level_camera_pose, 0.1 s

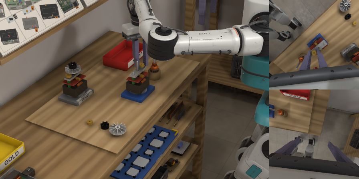R 283 750 1736, 0 100 0, 46 0 89, 128. L 3 828 1480, 0 100 0, -89 0 -45, 26. Base. Camera 955, -1 54 84, 100 3 0
R571687684500600500546500589128 L501707620500600500411500455026 B500500500

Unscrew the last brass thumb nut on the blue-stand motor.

R571688684 L501707620500600500411500455011
